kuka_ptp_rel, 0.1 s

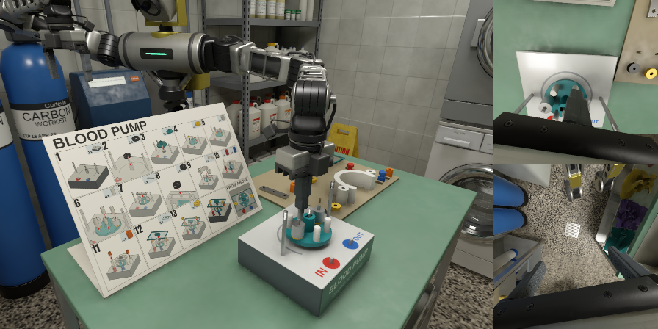R joints 122 52 -90 128 -59 98 -102, 295 -171 313, 0 0 -100, 0 100 0, 110. L joints 76 65 -75 61 83 -89 48, 476 532 123, 0 1 -100, -80 60 0, 0. Torso joints 474. Base. Camera 1025 580 440, -88 -26 -40, -29 96 1

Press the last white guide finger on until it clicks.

R: PTP_REL {A1 -0.19, A2 -0.15, A3 -0.15, A4 0.01, A5 -0.24, A6 -0.17, A7 0.06}
L: PTP_REL {A1 1.61, A2 0.10, A3 -1.32, A4 -0.05, A5 0.56, A6 -0.49, A7 -0.02}
L: GRIP(0.3)
SET_torso({t1 1.4})
